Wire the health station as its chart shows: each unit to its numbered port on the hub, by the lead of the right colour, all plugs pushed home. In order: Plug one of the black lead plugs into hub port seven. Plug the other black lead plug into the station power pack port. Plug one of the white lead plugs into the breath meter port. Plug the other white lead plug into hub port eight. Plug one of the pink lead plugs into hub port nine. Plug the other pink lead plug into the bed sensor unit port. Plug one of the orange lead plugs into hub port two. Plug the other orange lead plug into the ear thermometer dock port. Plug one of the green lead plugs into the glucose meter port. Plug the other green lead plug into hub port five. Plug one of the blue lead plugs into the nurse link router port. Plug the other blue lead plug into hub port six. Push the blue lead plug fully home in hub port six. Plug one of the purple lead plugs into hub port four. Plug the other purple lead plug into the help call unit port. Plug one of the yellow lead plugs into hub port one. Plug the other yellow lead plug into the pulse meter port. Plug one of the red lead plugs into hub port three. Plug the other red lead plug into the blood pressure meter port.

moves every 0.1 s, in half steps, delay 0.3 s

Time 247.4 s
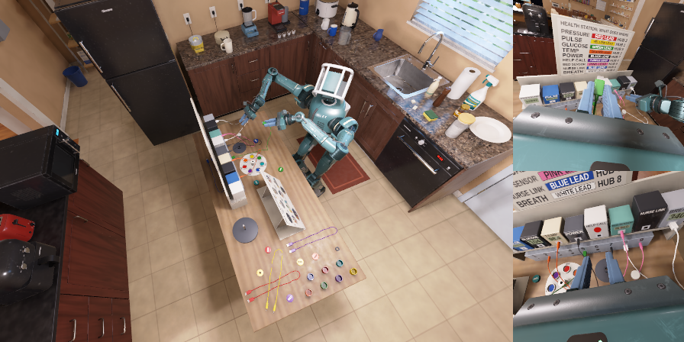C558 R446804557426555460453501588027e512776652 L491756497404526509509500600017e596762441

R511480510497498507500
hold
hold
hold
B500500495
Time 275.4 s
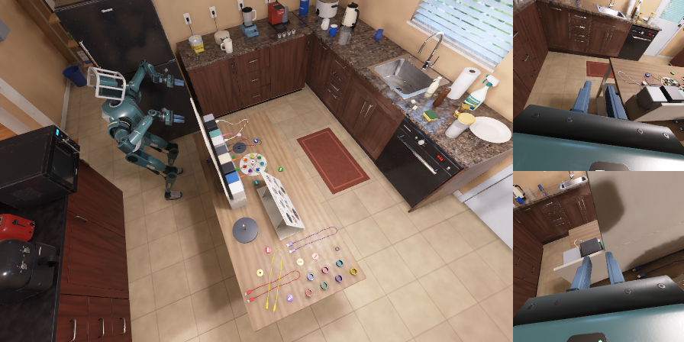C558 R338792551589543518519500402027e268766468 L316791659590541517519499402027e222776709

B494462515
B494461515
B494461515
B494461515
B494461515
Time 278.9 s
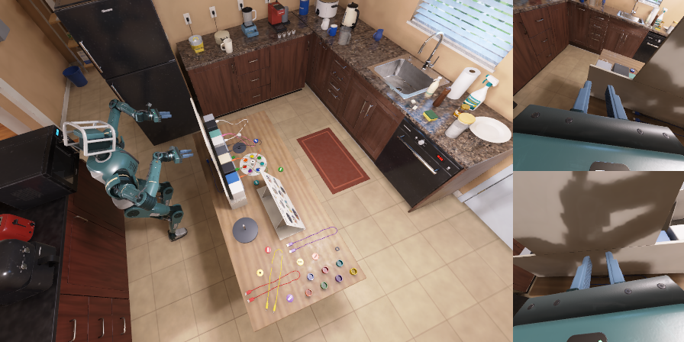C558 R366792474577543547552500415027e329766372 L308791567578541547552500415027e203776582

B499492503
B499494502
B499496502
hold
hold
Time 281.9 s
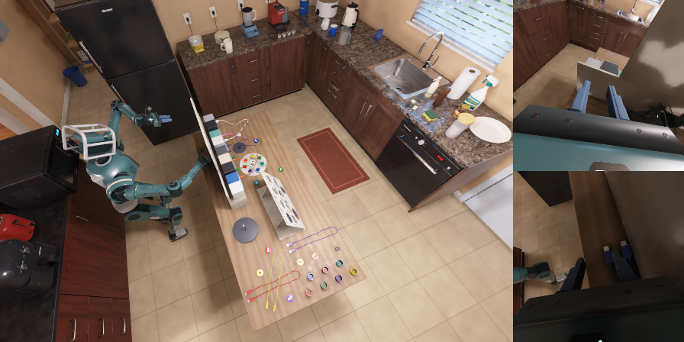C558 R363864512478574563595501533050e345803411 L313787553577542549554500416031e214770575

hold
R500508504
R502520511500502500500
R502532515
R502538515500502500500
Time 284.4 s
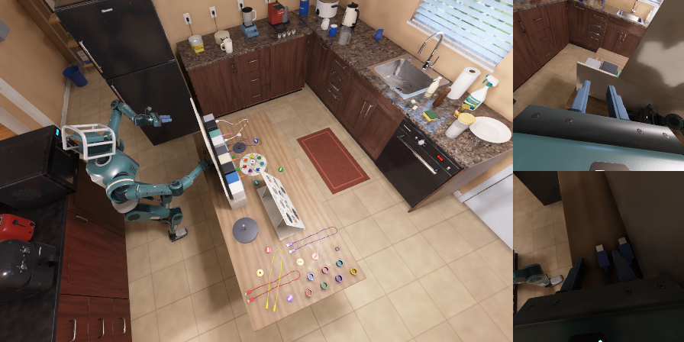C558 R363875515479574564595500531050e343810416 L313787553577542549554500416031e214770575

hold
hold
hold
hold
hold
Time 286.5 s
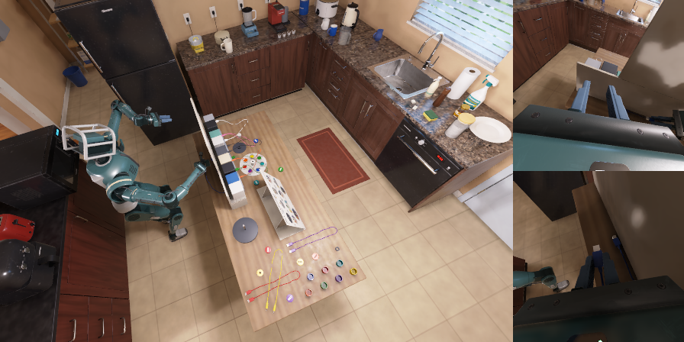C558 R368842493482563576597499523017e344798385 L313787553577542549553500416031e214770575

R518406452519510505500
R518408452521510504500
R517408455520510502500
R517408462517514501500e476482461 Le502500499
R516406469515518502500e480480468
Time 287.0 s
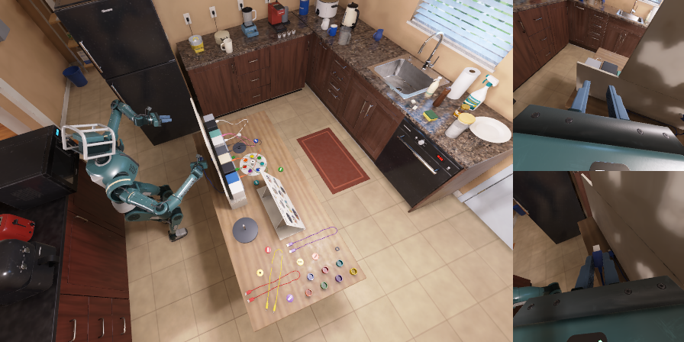C558 R373816479488546588599500513017e337794368 L313787553577542549553500416031e214770575

R515406479514522501500e482480474
R514408489511526498500e487478482
R513408502507532500500e492472491
R512408512504536500500e496460500
R509410518502540499500
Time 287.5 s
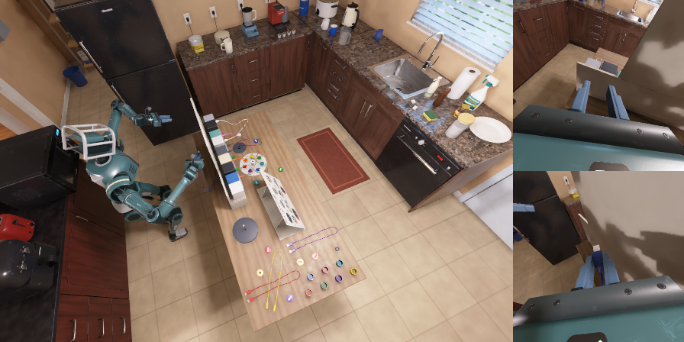C558 R377790472505533594600500495017e332789360 L313787553577542549554500416031e214770575

R505412523498542501500
R496420524497538502500
R485430521497534502500 L502502499
R469440519495530503500 L503504498
R457450517493524504500 L503504498
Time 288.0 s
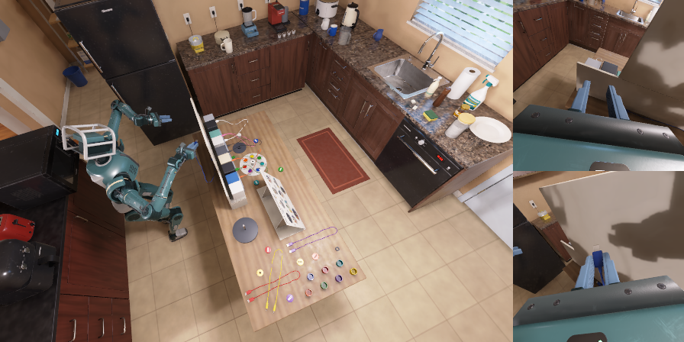C558 R378766477538533586591500460017e332775364 L313787553577542549554500416031e214770575

R440464517491516508500 L501504497
R426474517489512509500e491446527 L502504496
R415484514486508508500 L504506495499500503500
R410488513486504511500 L504506495
R408490514486502511500 L505506497
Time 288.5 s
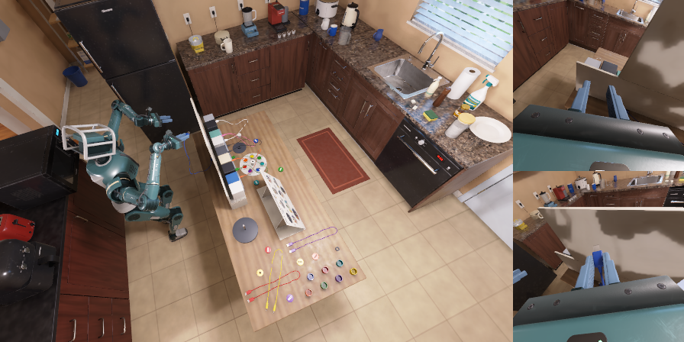C558 R364753481553541574581500442017e332761372 L314788552577542549554500416031e215770575

R406490515486502511500 L505506497
R410492513486502511500e479448534 L504510495498498501500
R414492512487502510500e475450532 L509514492
R424494509489502509500e476458531 L517522485498498504500
R437498508491502508500 L523534479496498505500
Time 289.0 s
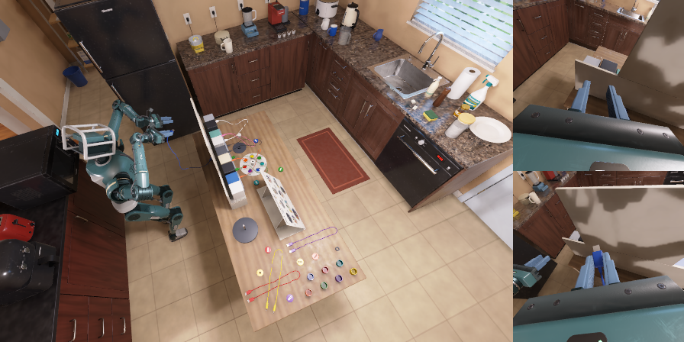C558 R338750485551556566579500439017e327748380 L315790551576543549554500416031e218770574

R453502507492502507500 L532546471497498507500
R464504506493500504500 L541558463495496508500
R476508503 L550570458494494509500e582510474
R487510501499500503500 L557578451493496511500e589514465
R496512500 L558584446491496512500e592526458
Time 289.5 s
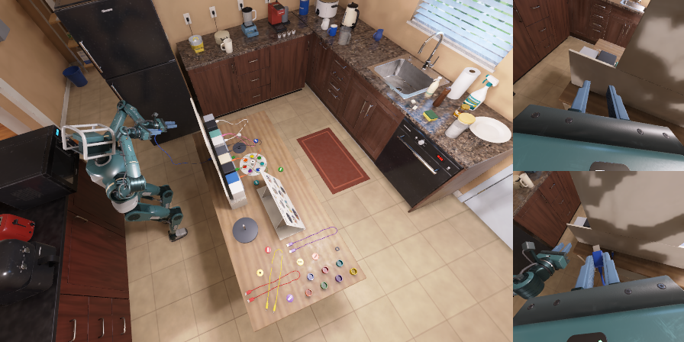C558 R322750487548564560578500438017e322739388 L323801545572549549556500417031e231772572

R500514500 L560588445491494512500e590532452
R500514500 L562590444491494512500
R502514499 L564590443491494512500
R500514500 L562590444490494511500
R500514500 L562590444490496511500e566548432
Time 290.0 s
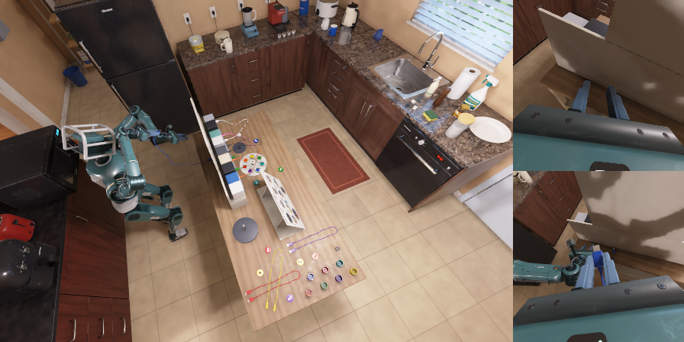C558 R320754487547565559578500438017e323739388 L340824530563561549561500421031e256779559

R500512500 L562588444490496511500
R500514500 L563586446490494511500
R500524500 L565586461492496510500
R500534500 L567580483494498506500
R500538500 L558564507
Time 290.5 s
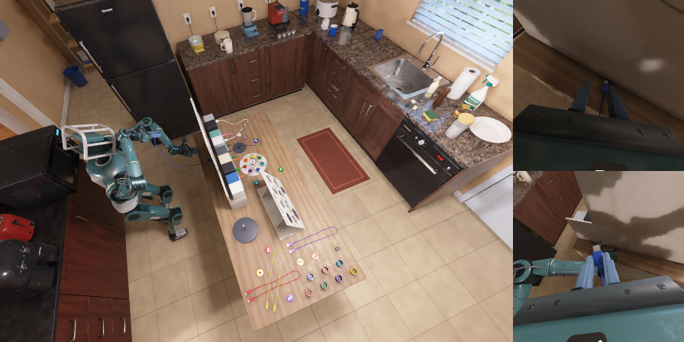C558 R320758487547565559578500438017e324741387 L357849515553571546566500425031e274794539

R498536501e502504496 L545544520
R498520501 L525522518
L510504508
R499500498
hold
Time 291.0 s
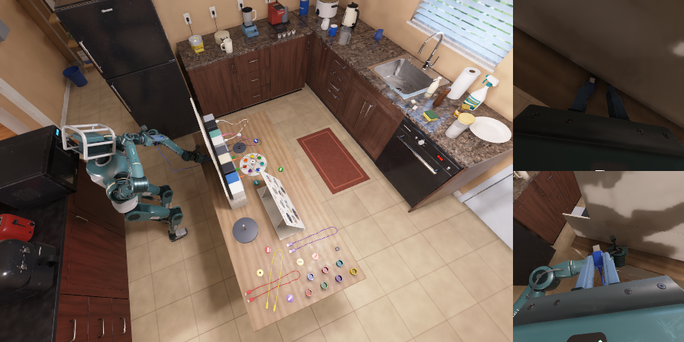C558 R320766487547565560578500438017e325742387 L371864515550574545567500426031e280805526

hold
hold
hold
hold
L496510505498502501500
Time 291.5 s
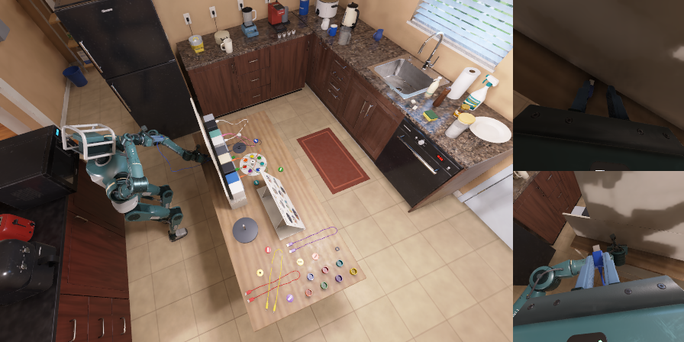C558 R320766487547565560578500438017e325742386 L371864515550574545566500425031e280805526

L492522507498506501500e495502515
L488536512500508500500
L487542513500508500500
L491540508498506501500
L498530504
L499520503
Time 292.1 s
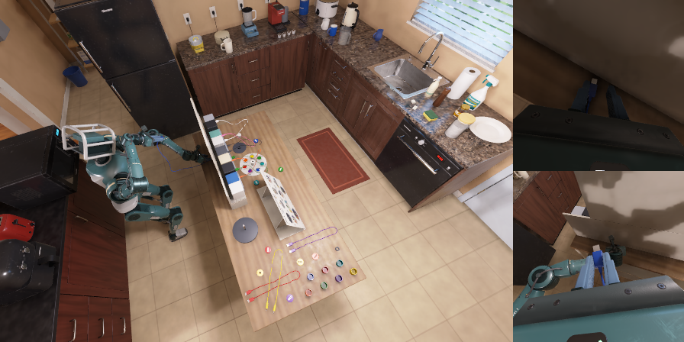C558 R320766487547565560578500438017e325742386 L369870517552574542563500422031e278807530

L500510500
hold
L500502500
hold
hold
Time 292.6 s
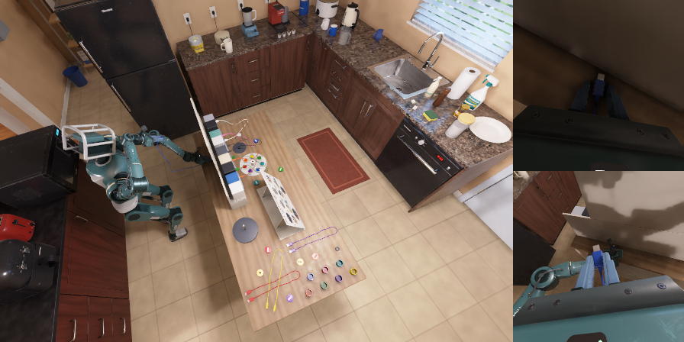C558 R320766487547565560578500438017e325742386 L368876518552575541562500421031e277810530

hold
L499502498
L499504498
L499506498
L500500500
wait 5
L500500500500500500469
hold
hold
hold
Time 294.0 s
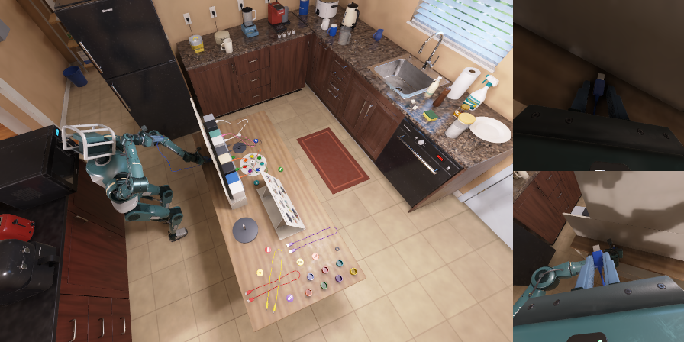C558 R320766487547565560578500438017e325742386 L368876518552575541562500421031e277810530

hold
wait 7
L491468496
R502500499 L483434492
R508504498501502497500 L476406487
R515508493501504497500 L466394483e491434536
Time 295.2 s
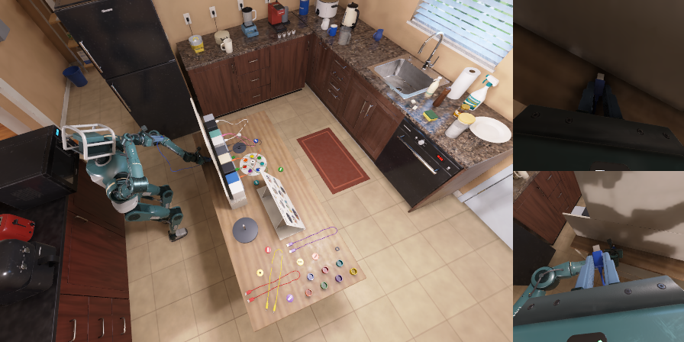C558 R320766487547565560578500438017e325742386 L368876518552575541562500421017e277809531

R524514490503506498500 L458390493503500498500e482428544
R535518488505506497500 L452400510505502497500e473440549
R547524485506508494500 L442408535508502493500e456448566
R554530481506512494500 L436418557508502490500e441448576
R556530480506512494500 L434422568509502488500
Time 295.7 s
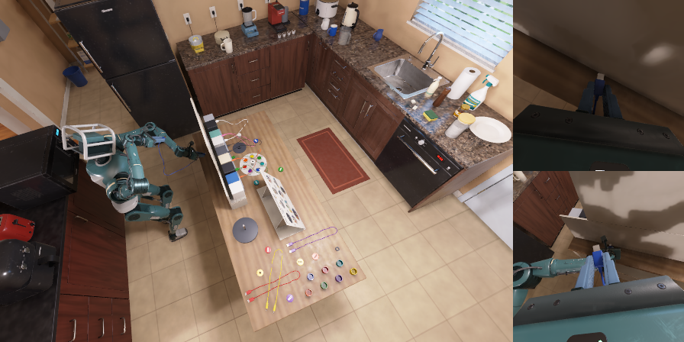C558 R325768485550563559576500435017e326745384 L359849515554573541561500421017e272793543

R559530478508512493500 L432424569509502488500
R561532477506512491500 L430422570509504488500
R559532478506512491500 L430424570511504487500e406464561
R558532479506512491500 L431424572511502487500e401466553
R559532478506512494500 L431422572509502488500e394472545
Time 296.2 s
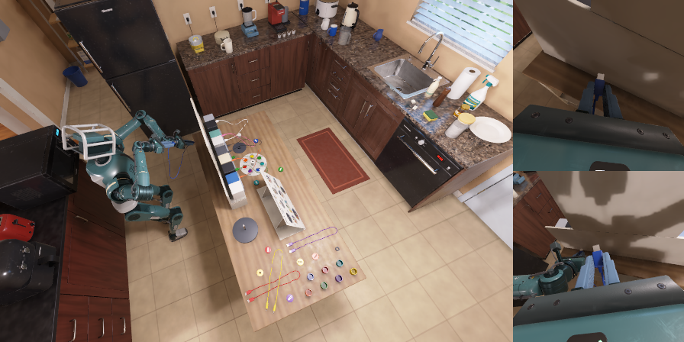C558 R340777480560556557569500428017e330754376 L341826531563564545558500419017e252781563

R561532477505512492500 L430420570509504488500
R559530478506512491500 L432422569509504488500
R555530478506512491500e504526484 L434426565509502488500
R553528480505512492500e503520489 L439432561509502488500
R537520484504510495500 L454450547505502490500
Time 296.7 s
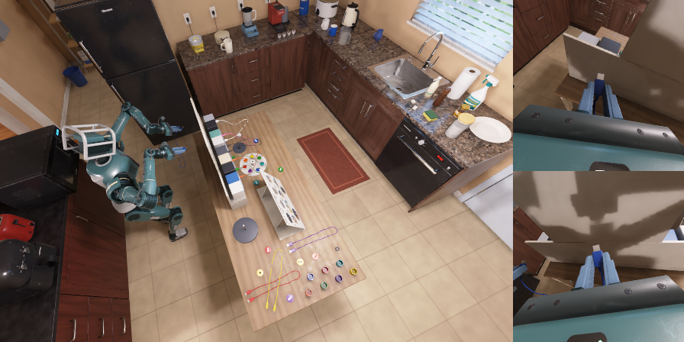C558 R357785474570548553561500420017e332764371 L321805550572551547555500417017e222775575

R523512491501506497500 L473470528503502493500
R511506495 L489484513
hold
hold
R500500500
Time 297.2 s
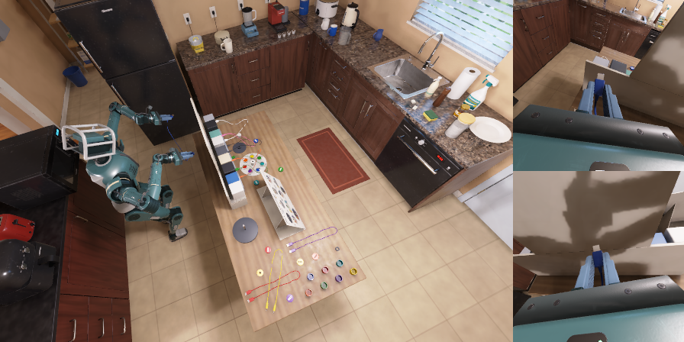C558 R368791470576543548554500416017e333767369 L309791563577542548553500415017e204777577

hold
hold
hold
hold
hold
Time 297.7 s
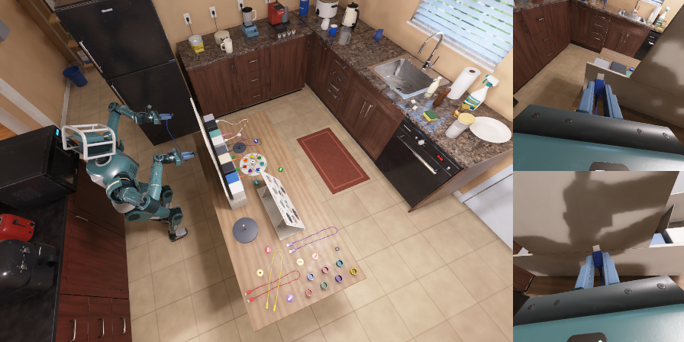C558 R368791470576543548554500416017e333768369 L309791563577542548553500415017e204777577

R500500500502500499500
hold
B500501499
L498500501 B501503498
L498500501 B501506497
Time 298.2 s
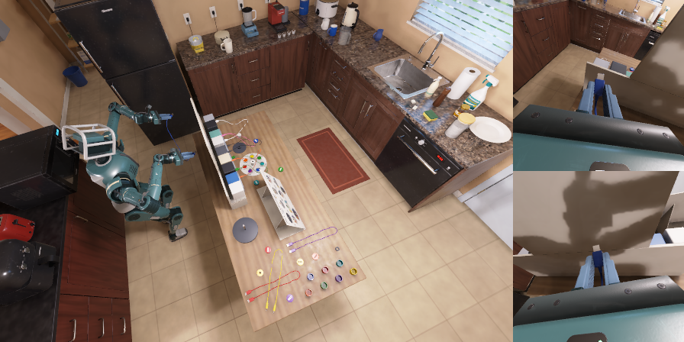C558 R368791470577542549554500416017e333768369 L309791563577542548553500415017e204777577

B501508496
B502511495
B503513493
B503515492
B503518490
